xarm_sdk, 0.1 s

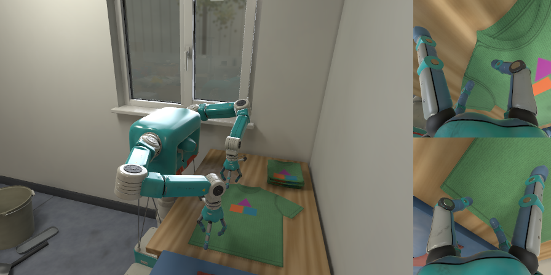R 406 -392 853, 0 0 -100, 100 8 0, 48, tips 0 -31 123, 92 0 112, 0 30 123, -92 0 112. L 377 11 850, 1 0 -100, 100 7 1, 47, tips 0 30 123, 94 0 110, 0 -30 123, -94 0 110. Base. Camera 624 -1112 1560, -31 87 -38, 94 34 3
right.set_servo_cartesian([405.5, -391.8, 852.7, -179.7, -0.1, 94.8])
right.set_gripper_position(321)
right.move_thumb(0.0, -30.8, 122.8)
right.move_index(92.0, 0.0, 112.2)
right.move_middle(0.0, 30.2, 123.2)
right.move_ring(-92.1, 0.0, 112.2)
left.set_servo_cartesian([376.6, 11.4, 850.1, 179.7, -0.1, 93.9])
left.set_gripper_position(318)
left.move_thumb(0.0, 30.2, 122.8)
left.move_index(94.4, 0.0, 110.2)
left.move_middle(0.0, -30.4, 123.3)
left.move_ring(-94.4, 0.0, 110.2)
base.move(0.0, 0.0, 0.0)

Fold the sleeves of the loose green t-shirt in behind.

right.set_servo_cartesian([406.0, -391.6, 837.9, -179.8, -0.1, 94.8])
right.set_gripper_position(322)
right.move_thumb(0.0, -31.0, 122.9)
right.move_index(95.9, 0.0, 108.3)
right.move_middle(0.0, 30.4, 123.2)
right.move_ring(-95.9, 0.0, 108.3)
left.set_servo_cartesian([376.7, 11.7, 835.7, 179.6, -0.1, 93.9])
left.set_gripper_position(322)
left.move_thumb(0.0, 30.4, 122.8)
left.move_index(96.7, 0.0, 108.0)
left.move_middle(0.0, -31.2, 123.3)
left.move_ring(-96.7, 0.0, 108.0)
